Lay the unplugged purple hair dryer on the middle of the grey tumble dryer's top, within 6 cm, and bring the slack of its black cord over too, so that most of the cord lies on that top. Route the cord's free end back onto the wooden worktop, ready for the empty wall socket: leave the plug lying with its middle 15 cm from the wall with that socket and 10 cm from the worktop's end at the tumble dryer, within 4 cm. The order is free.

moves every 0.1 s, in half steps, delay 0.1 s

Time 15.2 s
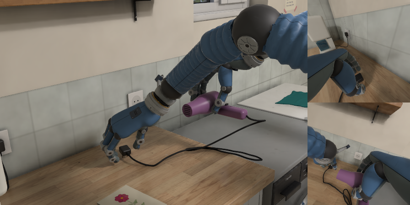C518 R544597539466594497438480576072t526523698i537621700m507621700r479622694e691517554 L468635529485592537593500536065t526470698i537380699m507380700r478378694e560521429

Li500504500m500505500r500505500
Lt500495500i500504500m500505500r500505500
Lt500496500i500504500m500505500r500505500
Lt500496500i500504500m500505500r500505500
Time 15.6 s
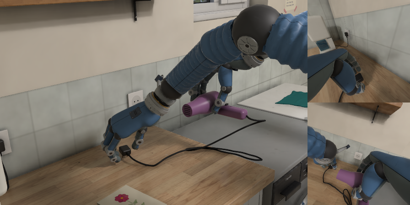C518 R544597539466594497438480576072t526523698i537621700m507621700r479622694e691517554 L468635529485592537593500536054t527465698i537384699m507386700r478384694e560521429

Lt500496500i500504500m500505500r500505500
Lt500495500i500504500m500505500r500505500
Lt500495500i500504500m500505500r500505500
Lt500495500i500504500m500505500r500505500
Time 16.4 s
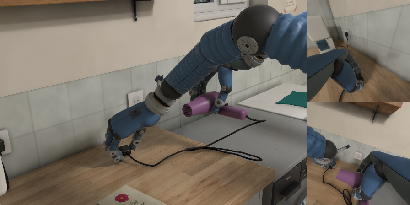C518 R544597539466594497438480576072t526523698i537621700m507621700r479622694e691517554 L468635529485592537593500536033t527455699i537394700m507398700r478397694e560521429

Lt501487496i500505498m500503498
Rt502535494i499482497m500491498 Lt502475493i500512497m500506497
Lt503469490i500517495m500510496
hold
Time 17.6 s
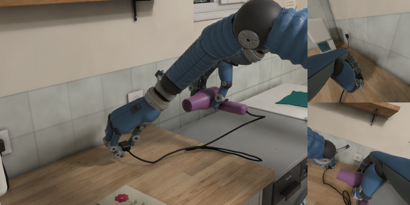C518 R544591540465594497438480576072t527523698i536621700m507621700r479622694e692516555 L468629529485591538593501536030t527451697i537394699m507397700r478401694e560518428

R524366524 L525348501e513456482
R531366543 L533344507499500498500e517456487
R540372559 L542344515e522458496
R549384575 L550348523e527460507
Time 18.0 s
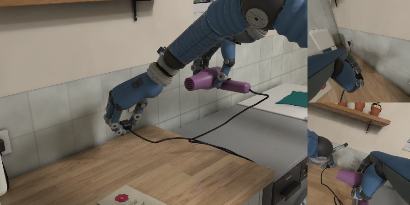C518 R547572544466594497438480576072t527523698i536621700m507621700r479622694e697508554 L471607529485591538593501536030t527451697i537394699m507397700r478401694e563507422

R557400589 L557352531e532464516
R565418602499502498500 L563354536e534470523
R570432611499504498500 L568356541e538472529
R573450614499508498500 L571360544e539478534
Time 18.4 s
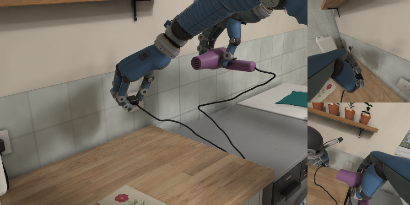C518 R555558557466594497438480576072t527523698i536621700m507621700r479622694e708503558 L479585533485591538593500536030t527451697i537394699m507397700r478401694e568497421

R576464617498512499500 L576364547e543480541
R578480617498516499500 L583370555502502501500e546484549
R580494618497520497500 L588380560e550488556
R579510614499522496500 L597394569503502503500e553494566
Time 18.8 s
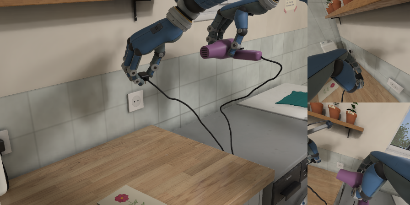C518 R566553575466594498442481579072t527523698i536621700m507621700r479622694e719503563 L490565541485591538593500536030t527451697i537394699m507397700r478401694e575490423

R578524611499524496500 L603410576503500503500e555502575
R571548602499522496500 L611432586506500505500
R564572592498520494500 L613454594507500504500
R550598573496516495500e513552530 L616484597508502506500
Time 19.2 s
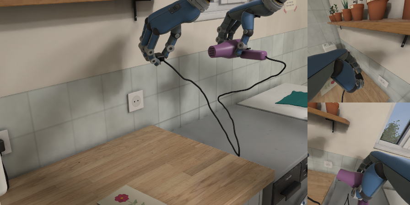C518 R578558592467594500452483586072t527523698i536621700m507621700r479622694e728505568 L505552552483590539593502536030t527451697i537394699m507397700r478401694e584486430

R539616553499514496500e500560529 L612512597508502506500
R525628534e494566529 L599548590508502506500
R516634520e491566526 L582578580
R509636508499504498500e481566522 L558606564507500502500
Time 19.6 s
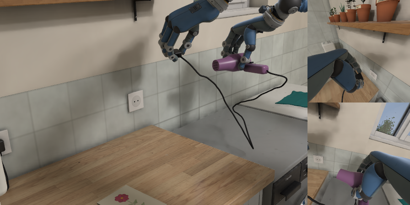C518 R584576602468595502458484589072t527523698i536621700m507621700r479622694e732512572 L522554568480588543593503536030t527451697i537394699m507397700r478401694e594486440

R504638501e476568519 L537628548t503472491i499518495m500512495
R503638497e474568518 L517642530
R503638495e472572517 L503648516e480584554
R505638496 L492650507e474586547
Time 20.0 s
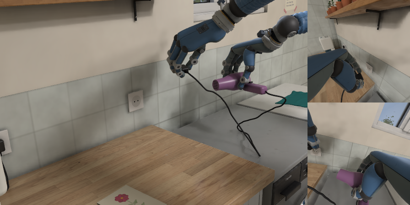C518 R584598603468595502459484590072t527523698i536621700m507621700r479622694e731521576 L527574576479587544593504537030t527451697i537394699m507397700r478401694e597493449

R509636504 L479648500e471592544
R517634516 L464646490e465594537
R528628531 L446638480e459596531
R544616550 L426626467e451592518
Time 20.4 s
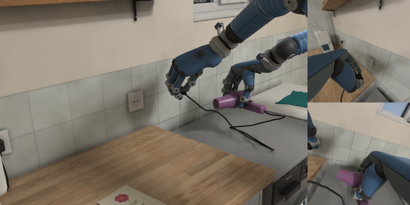C518 R586619604468595502459484590072t527523698i536621700m507621700r479622694e730531578 L524597577480587545593503536030t527451697i537394699m507397700r478401694e594503454

R555600567 L408614456e445590510
R565580579 L397602449501500502500e442588502
R568566582 L395590447
R559550572 L404576451
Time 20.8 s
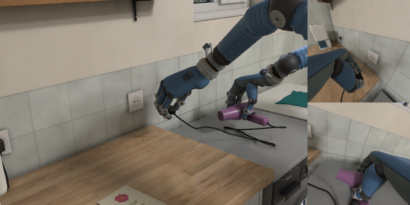C518 R593635614468595502458485590072t527523698i536621700m507621700r479622694e734541581 L511615572480587545593503536030t527451697i537394699m507398700r478401694e587512455

R547538555 L421564457
R534532538 L442552465
R521528523 L461542474
R514528513 L477540484
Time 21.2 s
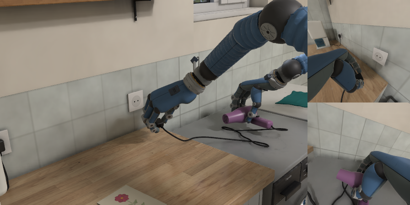C518 R600643623468595501458485590072t527523698i536621700m507621700r479622694e741545583 L499625567480587545593503536030t527451697i537394699m507398700r478401694e581519453

R508526506 L486538489
R506528500501500498500 L493538492
R504526499 L498536492e492560517
R501518498 L500526494500500500500
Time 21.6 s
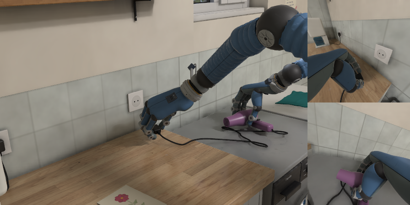C518 R602648625468595502458485590072t527523698i536621700m507621700r479622694e741548583 L497632566480587545593503536030t527451697i537394699m507398699r478401694e579523454

hold
hold
hold
hold
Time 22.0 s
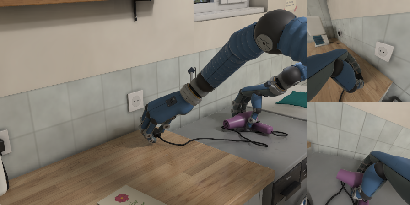C518 R602650625469595502458484590072t527523698i536621700m507621700r479622694e741549583 L497635566480587545593503536030t527451697i537394699m507398699r478401694e579526454

Rt500535493i500482497m501491498r499496499
R501496496
R498496494
hold
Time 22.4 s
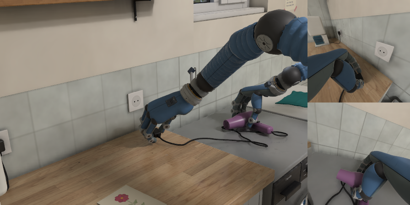C518 R602650625469595502458484590072t527523698i536621700m507621700r478622694e740549583 L497635566480587545593503536030t527451697i537394699m507398699r478401694e579526454

R498496494
hold
hold
R499500496500500500500t500521497i500489498m500494499r500498500 Lt502483495i500511497m501507497
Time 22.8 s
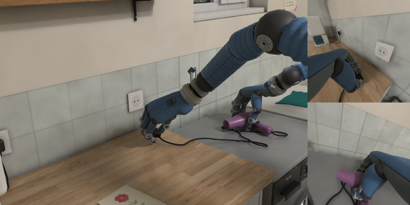C518 R601650625469595502458484590072t526523698i536621700m507621700r478622694e740549583 L497635566480587545593503536030t527451697i537394699m507398699r478401694e578526454

Rt500504500i500498500m500499500r500499500 Lt500497500i500502500m500501500
Rt500499500i500501500m500501500r500501500 Lt500501500i500499500m500499500r500499500
Rt500498500i500503500m500503500r500503500 Lt500502500i500497500m500498500r500497500
Rt500497500i500504500m500504500r500504500 Lt500502500i500496500m500496500r500495500
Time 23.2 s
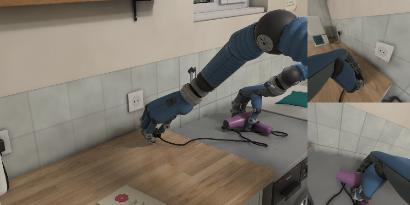C518 R601650625469595502458484590076t526520698i536622700m507622700r478623694e740549583 L497635566480587545593503536034t527454698i537392700m507396700r478400694e578526454

R501498496t500495500i500507500m500507500r500507500 Lt500507500i500494500m500492500r500491500
Rt500489500i500514500m500514500r500514500 Lt500516500i500486500m500485500r500485500
Rt500488500i500516500m500517500r500517500 Lt500518500i500485500m500484500r500484500
Li500492500r500486500
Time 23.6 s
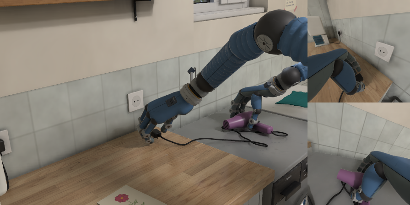C518 R601650625469595502458485590097t526512698i536635700m507635700r478635694e740549583 L497635566480587545593503536058t527466698i537380700m507383700r478386694e578526454

Rt501497500 Li500499500
hold
hold
R501490498 L501490496
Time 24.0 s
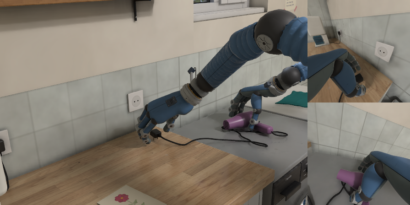C518 R601650625469595502458485590110t527506698i537642700m507643700r478644694e740549583 L497635566480587545593503536072t527474698i537376700m507376700r478376694e578526454

R501472498 L501472496
R503444497 L502446493
R505410494 L504412486
R510384491 L510390470
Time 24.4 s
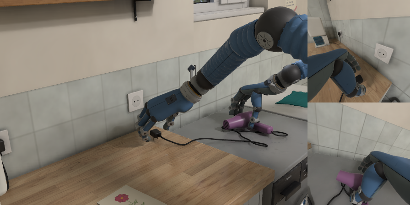C518 R601646625469595502458484590110t527506698i536642700m507643700r478644694e740548583 L497631566479587545593503536072t527474698i537376700m507376700r478376694e579524454

R525368484e528442496 L519384444e495422454
R543364475 L528388419e494406435
R561368466 L535398398e494400423
R574376460 L536404389e497402420
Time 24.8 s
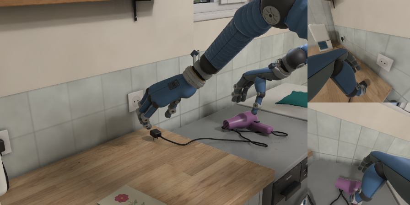C518 R605628623468595503459484590110t527506698i536642700m507643700r478644694e746538583 L499614558479586546593504536072t527474698i537376700m507376700r478376694e579510447

R579386458 L536412389e499412419
R574402460 L531422399
R559422466 L524440418
R543444475 L518456441
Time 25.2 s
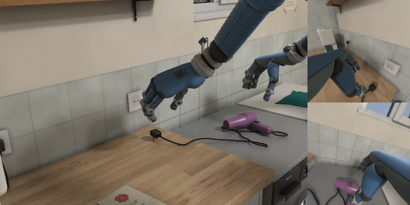C518 R616610617467594503459483590110t527506698i536642700m507643700r478644694e760530581 L505601543479586546593504536072t527474698i537376700m507376700r478376694e581491432

hold
R512484492 L505488482
L502496491
hold
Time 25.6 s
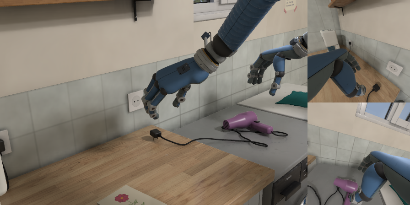C518 R620605615468595502458484590110t527506698i536642700m507643700r478644694e766527580 L506597537479587545593503536072t527474698i537376700m507376700r478376694e581486426

R501496496
hold
hold
hold
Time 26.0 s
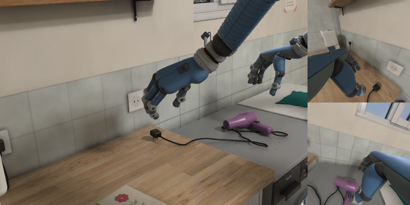C518 R620605615469595502458485590110t527506698i536642700m507643700r478644694e766527580 L506597537480587545593503536072t527474698i537376700m507376700r478376694e581485426

R499496496 L498498494
L498498492
hold
L498498494
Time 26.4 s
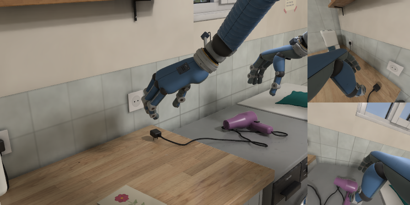C518 R620605615469595502458485590110t527506698i536642700m507643700r478644694e766527580 L506597537480587545593503536072t527474698i537376700m507376700r478376694e581485426

hold
hold
hold
hold
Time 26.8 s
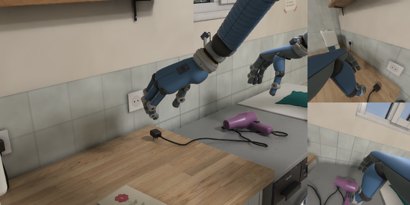C518 R620605615469595502458485590110t527506698i536642700m507643700r478644694e766527580 L506597537480587545593503536072t527474698i537376700m507376700r478376694e581485425

hold
hold
hold
hold
